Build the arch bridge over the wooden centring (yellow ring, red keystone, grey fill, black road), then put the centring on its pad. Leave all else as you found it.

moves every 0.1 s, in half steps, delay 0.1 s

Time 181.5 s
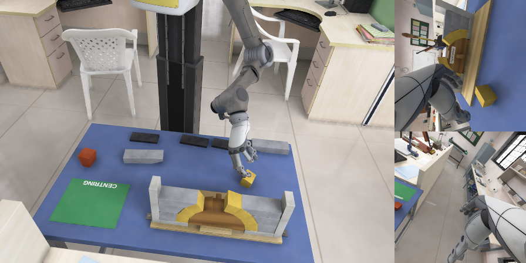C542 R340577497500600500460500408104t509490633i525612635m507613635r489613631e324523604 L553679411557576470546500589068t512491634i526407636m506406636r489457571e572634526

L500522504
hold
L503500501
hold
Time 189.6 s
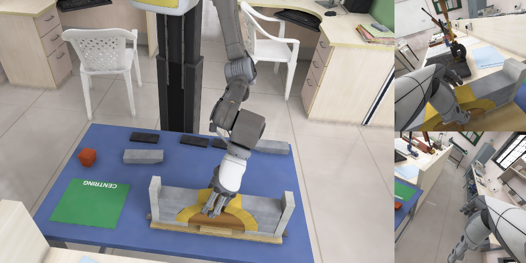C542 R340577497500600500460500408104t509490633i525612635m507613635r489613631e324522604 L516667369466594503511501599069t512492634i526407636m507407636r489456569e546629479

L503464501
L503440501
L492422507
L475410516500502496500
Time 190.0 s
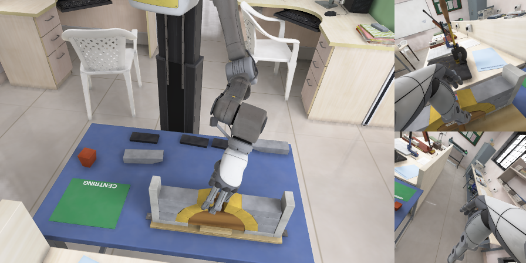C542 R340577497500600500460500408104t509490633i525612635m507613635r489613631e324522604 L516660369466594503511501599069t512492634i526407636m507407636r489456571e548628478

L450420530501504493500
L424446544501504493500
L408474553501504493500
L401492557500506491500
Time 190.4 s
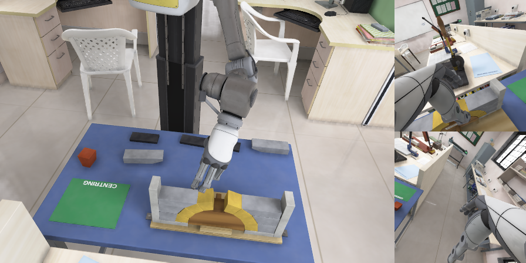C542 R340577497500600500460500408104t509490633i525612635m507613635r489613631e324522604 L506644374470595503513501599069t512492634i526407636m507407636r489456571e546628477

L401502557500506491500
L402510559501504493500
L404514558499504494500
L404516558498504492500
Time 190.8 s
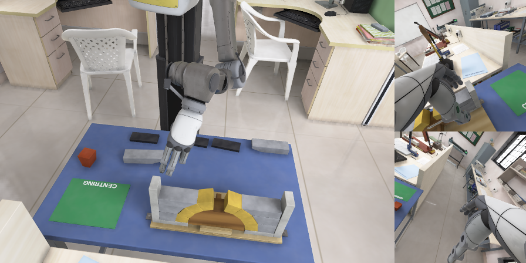C542 R340577497500600500460500408104t509490633i525612635m507613635r489613631e324522604 L485645386476597503516501599069t512492634i526407636m507407636r489456571e536633481

L404518558500504491500
L405520555501504493500
L405524555499504494500
L407526556499504494500e465504508
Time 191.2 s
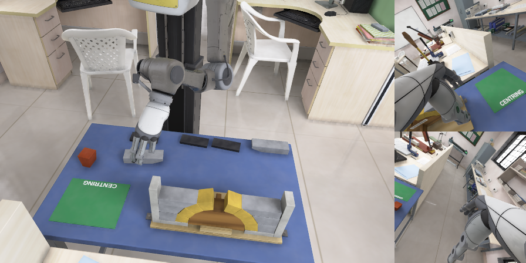C542 R340577497500600500460500408104t509490633i525612635m507613635r489613631e324522604 L464649398482598503518501598069t512492634i526407636m507407636r489456571e524637486

L407526556499506494500e483494491
L409528555499504494500e484490484
L411532554501504493500e477488479
L409534555499504494500e472486474
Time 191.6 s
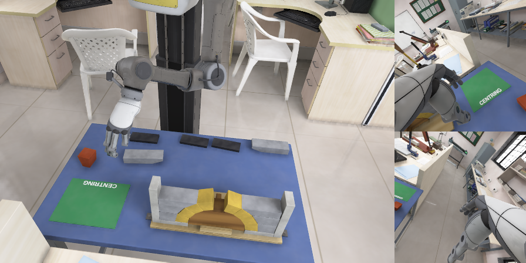C542 R340577497500600500460500408104t509490633i525612635m507613635r489613631e324522604 L444655410488599502521501598069t512492634i526407636m507407636r489456571e519637487

L411538554499504494500e466484475
L411542554499504494500e463480470
L414548552499506494500e463472461
L423558547499506494500e460470461
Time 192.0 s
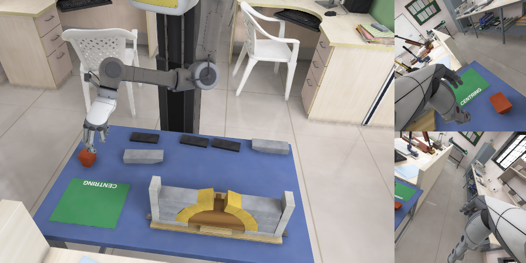C542 R339577497500600500460500408104t509490633i525612635m507613635r489613631e324522604 L424663422494600501524500597069t512492634i526407636m507407636r489456571e512634482

L438564537499504494500e455482481
L457564526500502496500e457496505
L475552516e469502515
L491536509500502500500e485502510
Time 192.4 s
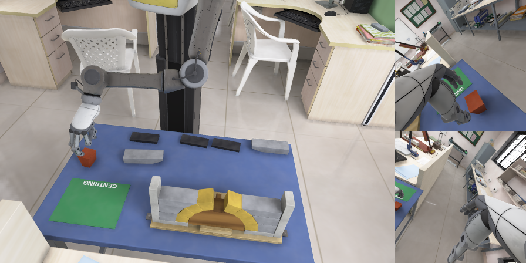C542 R339577497500600500460500408104t509490633i525612635m507613635r489613631e324523604 L410677429500600500526500596069t512492634i526407636m507407636r489456571e503631478

L500520504
L503508501
hold
hold
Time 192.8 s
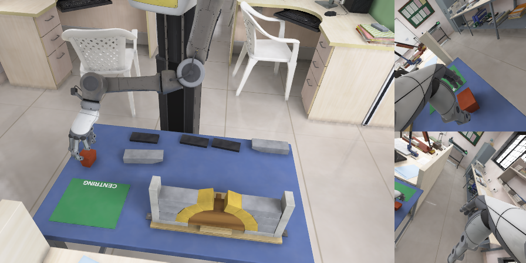C542 R340577497500600500460500408104t509490633i525612635m507613635r489613631e324522604 L408682431500600500527500596069t512492634i526407636m507407636r489456571e501631479

hold
hold
L504498500
hold
L504498500
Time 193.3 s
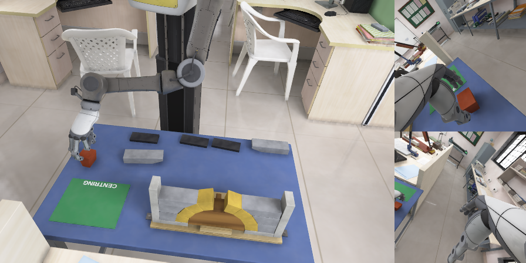C542 R339577497500600500460500408104t509490633i525612635m507613635r489613631e324522604 L408683430500600500527500596069t512492634i526407636m507407636r489456571e502631480

hold
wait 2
L503506501t501496500i500501499m500504499
L503514501t501493500i500505499m500507499
L503526501t502490500i500508500m500510500
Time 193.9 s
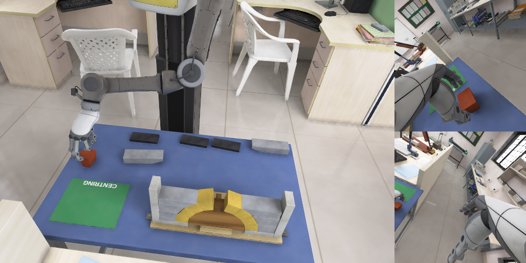C542 R340577497500600500460500408104t509490633i525612635m507613635r489613631e324522604 L409683430500600500527500596068t512491634i526407636m507407636r489456571e502631480

L501534502500498500500t502490500i500510500m500510500
L503532501t502490500i500511500m500511500
L501520502t501492500i500505500m500505500
L503508501t500502500i499500500m500501500
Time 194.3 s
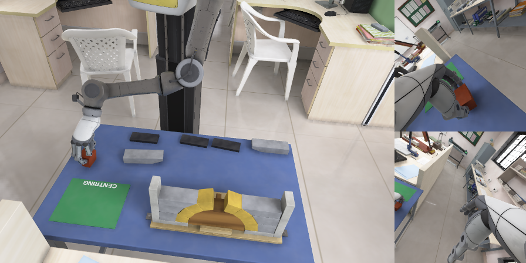C542 R340577497500600500460500408104t509490633i525612635m507613635r489613631e324522604 L409690430500600500526500596045t514480634i526418635m507419635r489456571e500632481

L503504501t500493499i499503500m500504499r500500499
Lt501484497i499508499m500508498r500500497
Lt502477495i499511498m500511497
Lt502478495r500500497
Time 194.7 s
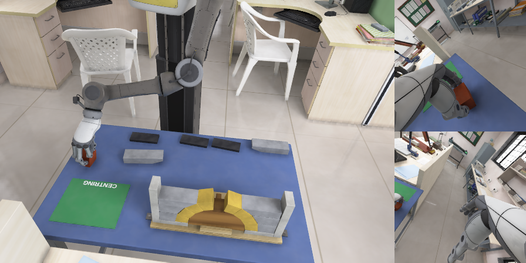C542 R340577497500600500460500408104t509490633i525612635m507613635r489613631e324523604 L409691430500600500526500596043t514480634i525420636m507420635r489456570e500632482

Lt502476495i499512498m500512497r500500497
L503496501t502476495r500500497
L503488501t502476495r500500497
L503474501t502476494m499512496r500499497
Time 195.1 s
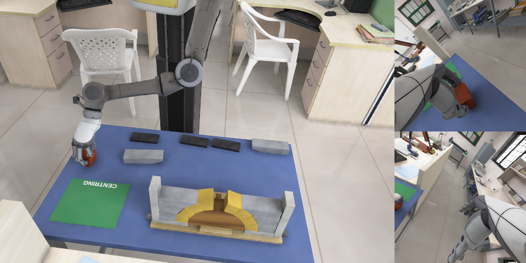C542 R339577497500600500460500408104t509490633i525612635m507613635r489613631e324523604 L409691430500600500526500596042t514479634i526421636m507421636r489456566e500632482

L501450502t502476494r500499497e503490485
L504428500t502476494r500499497e506488478
L517408493t502476494e513488474
L532400484500498500500t502477494r500499498e523486471
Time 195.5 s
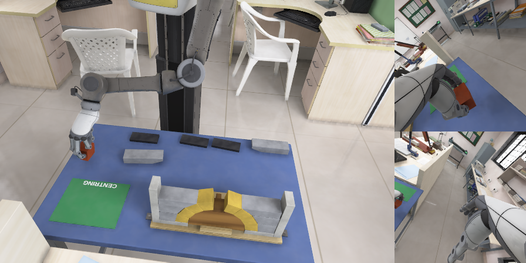C542 R339577497500600500460500408104t509490633i525612635m507613635r489613631e324522604 L409680430500600500526500596042t514479634i526421636m507421636r489455562e502631479

L553410473t502477494e536486471
L574424461500498500500t502477494r500499499e552486469
L587438454500496500500t502476495e561488471
L593446453t502476495e565486473
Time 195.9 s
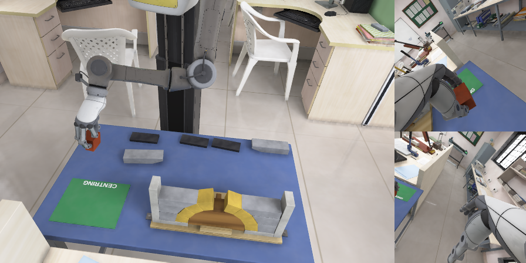C542 R339577497500600500460500408104t509490633i525612635m507613635r489613631e324522604 L421663423500600500525500597042t514479634i526421636m507421635r489454560e511629474

L595454452501496497500t502476495e567484477
L594456450t502476494e566480479
L594460450500498500500t502476494e567480481
L596462451500496500500t502476494e571478484
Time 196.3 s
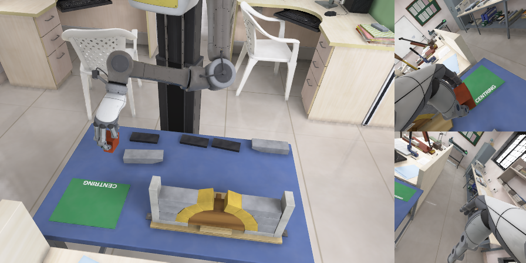C542 R340577497500600500460500408104t509490633i525612635m507613635r489613631e324522604 L441653412500600500523500597042t514479634i526421636m507421635r489454560e525626469

L596466451t502476494e567476486
L595466449t502476494e567472488
L598468450500496500500t502476494e566472491
L598470450t502476494e564470492
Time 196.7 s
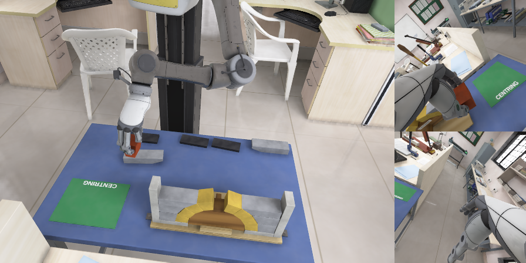C542 R340577497500600500460500408104t509490633i525612635m507613635r489613631e324522604 L461647402500600500521500598042t514479634i526421636m507421635r489454560e541621467

L598470450499496498500t502476494e562468493
L598472450t502476494e560468497
L598476450500496500500t502476494e557468500
L597480448t502476494e553468500
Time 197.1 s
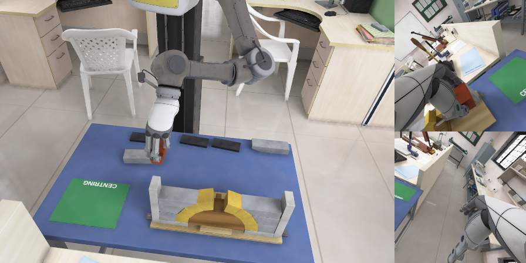C542 R340577497500600500460500408104t509490633i525612635m507613635r489613631e324522604 L482642391501600500519500598042t514479634i526421636m507421635r489454560e555615466

L600482449497496499500t502476494e551466501
L600488449t502476494
L598494450500496500500t502476494
L596506451500496500500t502476494
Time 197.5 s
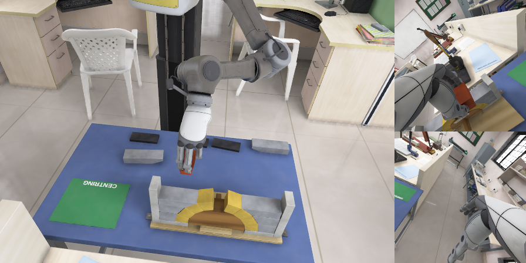C542 R340577497500600500460500408104t509490633i525612635m507613635r489613631e324522604 L503639379500600500516500599042t514479634i526421636m507421635r489454560e567608467

L591524454t502476494
L582542459497496499500t502477495
L558554472t502477495
L533560486t502476494
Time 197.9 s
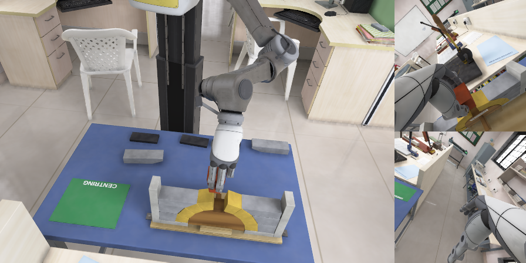C542 R340577497500600500460500408104t509490633i525612635m507613635r489613631e324522604 L522647369500600500514500599042t514479634i526421636m507421635r489454560e573604469

L513546495t502476494
L503528501t502476494
L499510503t502476494
L497500504500500500500t502476494
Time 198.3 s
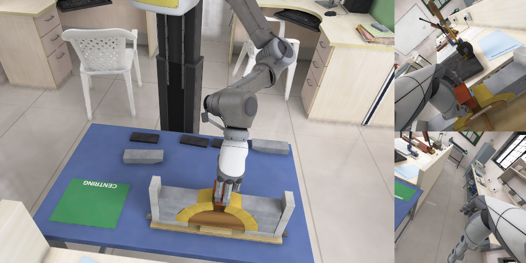C542 R340577497500600500460500408104t509490633i525612635m507613635r489613631e324522604 L525656367501600500514500599042t514479634i526421636m507421635r489454560e572607470

Lt502476494
Lt502476494
Lt502476495
Lt502476495
L497494504t502476494
Lt502476494
Lt502476494
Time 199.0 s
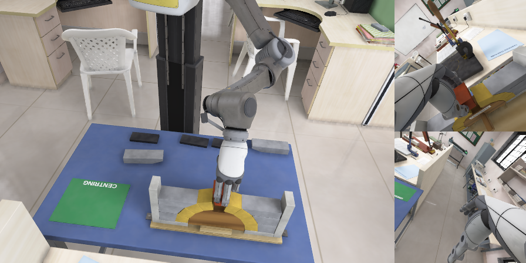C542 R340577497500600500460500408104t509490633i525612635m507613635r489613631e324522604 L524656367501600500513500599042t514479634i526421636m507421635r489454560e571608470

Lt502476494
Lt502476494
Lt502476494
L499498503t502476494
L499506503499498503500t502477494
L500514504t502477494
L502520503t502476495
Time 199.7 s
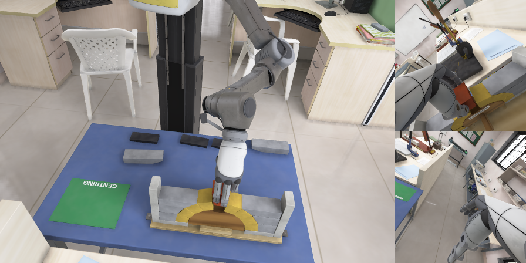C542 R340577497500600500460500408104t509490633i525612635m507613635r489613631e324522604 L524657368500600500513500599042t514479634i526421636m507421635r489454560e571608471

L504520503t502476495
L501512502t502476495
L499504503t502476494
Lt502476494
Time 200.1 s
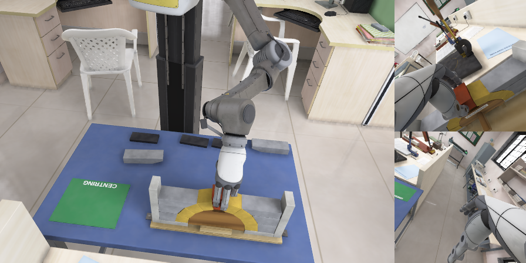C542 R340577497500600500460500408104t509490633i525612635m507613635r489613631e324522604 L524662368500600500513500599042t514479634i526421636m507421635r489454560e570610471

Lt502476494
Lt502476494
Lt502476494
L501498502t501488498i499506499m500506498
Lt500501500i500501500m500501500
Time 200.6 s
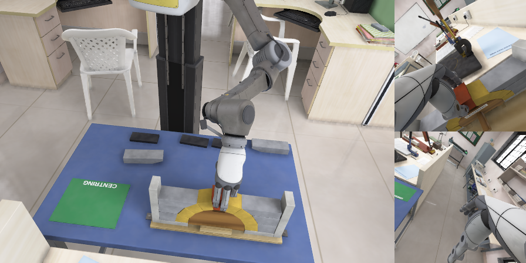C542 R340577497500600500460500408104t509490633i525612635m507613635r489613631e324522604 L524662368500600499513501599042t514479634i526421636m507421635r489454560e570610472

Li500499500m500499500
hold
Lt500499500i500499500m500499500
Lt500501500i500499500m500499500
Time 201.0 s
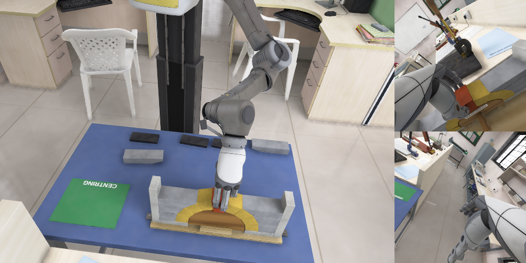C542 R340577497500600500460500408104t509490633i525612635m507613635r489613631e324522604 L524662368500600499513501599046t513482634i526419636m507419636r489454560e570610471

Lt499504500i500494500m500495500r500500501
Lt499507500i500492500m500492500r500502505
Lt499508500i500490500m500490500r500503507
Lt499507500i500492500m500492500r500502507
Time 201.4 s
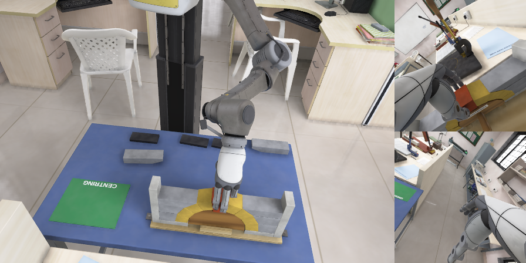C542 R340577497500600500460500408104t509490633i525612635m507613635r489613631e324522604 L524662368500600499513501599058t512487634i526412636m507413636r489455563e570610471

Lr500501506
hold
L501492502
L501484502r500500501
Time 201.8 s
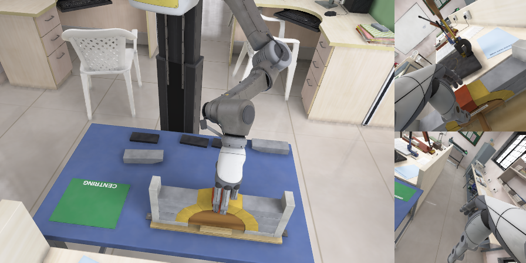C542 R340577497500600500460500408104t509490633i525612635m507613635r489613631e324522604 L524662368500600499513501599069t512492634i526406636m507407636r489457570e570610471

L501468502
L502448503
L509436516t500499500e529472498
L526436538
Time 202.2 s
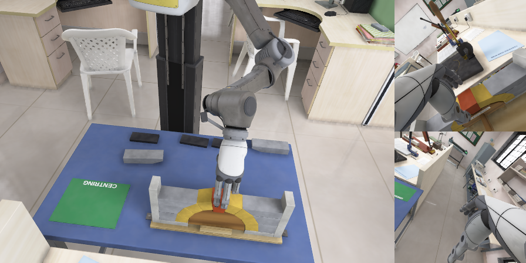C542 R340577497500600500460500408104t509490633i525612635m507613635r489613631e324522604 L524654368500600499513501599070t512492634i526406636m507407636r489457571e571608471

L544454563i500501500
L555480579
L560502588
L561512590
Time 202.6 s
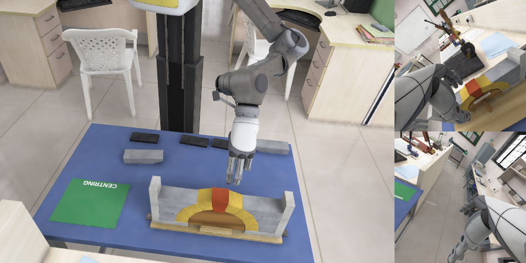C542 R340577497500600500460500408104t509490633i525612635m507613635r489613631e324522604 L533647382500600499513501599069t512492634i526407636m507406636r489457571e584603479

L560518588
L560522588
L559524586
L560526588
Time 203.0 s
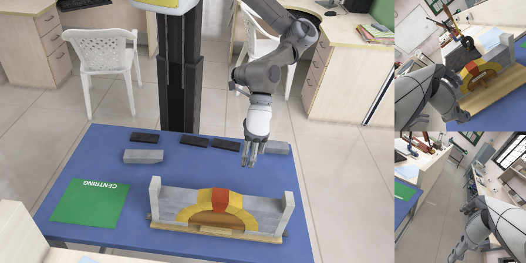C542 R340577497500600500460500408104t509490633i525612635m507613635r489613631e324523604 L546650400499600499513501599069t512492634i526407636m507406636r489457571e597601498

L560528588502498499500
L559530586
L556530585
L555532584e523478588
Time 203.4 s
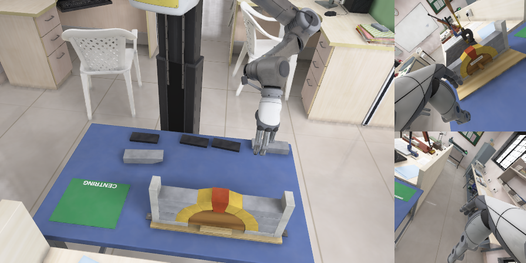C542 R340577497500600500460500408104t509490633i525612635m507613635r489613631e324523604 L557656416500600499512501599069t512492634i526407636m507406636r489457571e606598518

L555536584
L557540583
L556542581
L554548580
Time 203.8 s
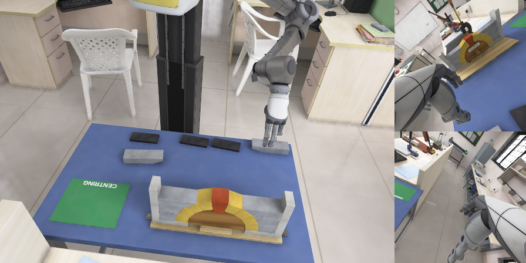C542 R340577497500600500460500408104t509490633i525612635m507613635r489613631e324523604 L571665436500600499512501599069t512492634i526407636m507406636r489457571e609594538

L551556575
L547564568
L536566553
L525564537
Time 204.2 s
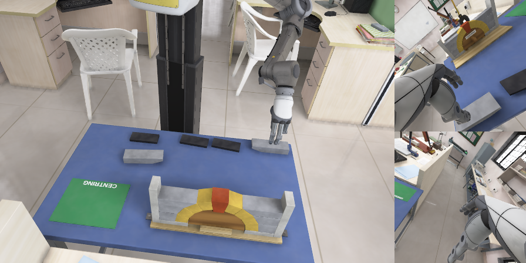C542 R340577497500600500460500408104t509490633i525612635m507613635r489613631e324523604 L581677451500600500512500599069t512492634i526407636m507406636r489457571e608594553

L514554522
L505536509
L502520503
L500506500500498500500
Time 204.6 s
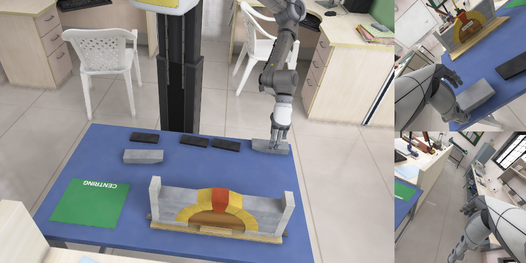C542 R340577497500600500460500408104t509490633i525612635m507613635r489613631e324523604 L584688455500600500512500599069t512492634i526407636m507406636r489457571e604599557

hold
hold
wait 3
L503500501
hold
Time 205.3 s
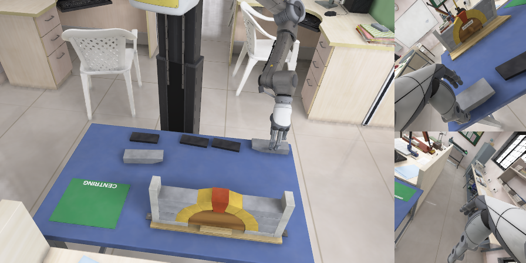C542 R340577497500600500460500408104t509490633i525612635m507613635r489613631e324523604 L583688455500600500511500599069t512492634i526407636m507406636r489457571e603600557

L501500502
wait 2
L501504502t500499500m500502500
L501512502t501496500i500503500m500505500
L501524502t501493500i500507500m500509500
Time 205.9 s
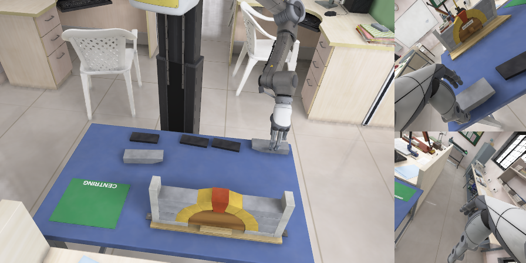C542 R340577497500600500460500408104t509490633i525612635m507613635r489613631e324523604 L584689455500600500511500599068t512491634i526407636m507407636r489457571e603600557

L501530502t502490500i500510500m500510500
L501526502t502489500i500511500m500511500
L501516502t502490500i500511499m500506499
L501508502t500497500i500506499m500501499
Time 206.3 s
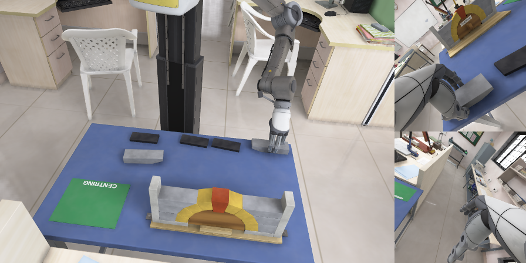C542 R340577497500600500460500408104t509490633i525612635m507613635r489613631e324523604 L584694455500600500511500599047t513481634i526417636m507418636r489457571e601604556

Lt500497499i500503499m500503499
Lt501488497i499506499m500507498r500499498
Lt502479495i499510498m499511497r500500497
Lt502477495i499511498m499511497r500500497
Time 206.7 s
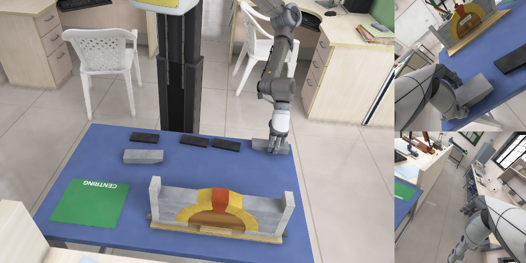C542 R340577497500600500460500408104t509490633i525612635m507613635r489613631e324523604 L584695455500600500511500599044t513481634i526421635m507420635r489456571e601605556

Lt502476495i499511498m499512497r500500497
L501498502t502477495r500500497
L501490502t502477495m500511497r500500497
L501476502t502476495r500499497
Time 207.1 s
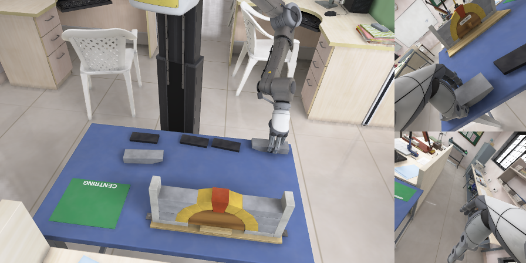C542 R340577497500600500460500408104t509490633i525612635m507613635r489613631e324523604 L584695455500600500511500599042t514480634i526422635m506421635r489456566e601605556

L500452500t502476495r500499497
L500432500t502477495r500499497
L493410488t502477495r500499497
L486402471t502477495
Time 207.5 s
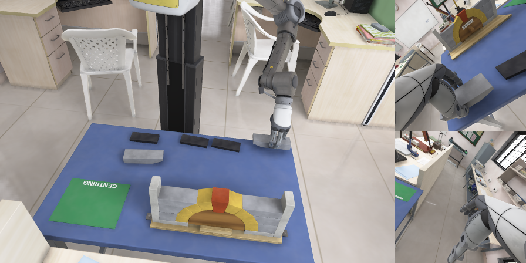C542 R340577497500600500460500408104t509490633i525612635m507613635r489613631e324523604 L584687455500600500511500599042t514480634i526421635m507421635r489455563e604599557

L477410446t502477495r500499499
L471426427t502477495r500499499
L466436414t502477495
L461446409t502477495
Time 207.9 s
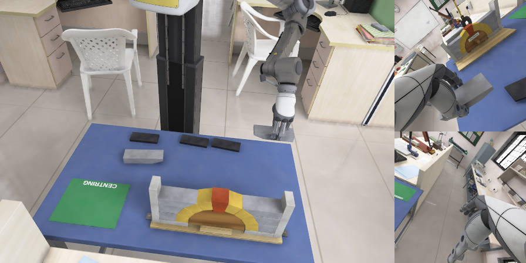C542 R340577497500600500460500408104t509490633i525612635m507613635r489613631e324523604 L579669444500600500511500599042t514480634i526421635m507421635r489454560e610591548

L460450408t502477495e505496401
L463454408t502477495e499496402
L463456408t502477495e491498402
L460458408t502477495e485500403
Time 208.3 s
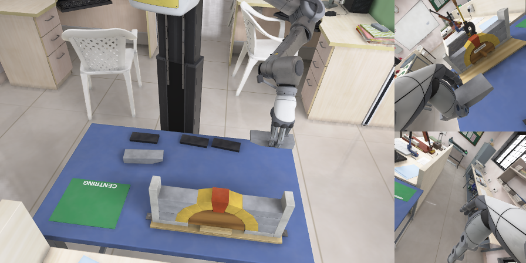C542 R340577497500600500460500408104t509490633i525612635m507613635r489613631e324523604 L571659424500600500511500599042t514480634i526421635m507421635r489454560e611591528

L459460406t502477495e479504404
L459462406t502477495e472506404
L458464404t502477495e466506405
L458468404t502477495e459508406
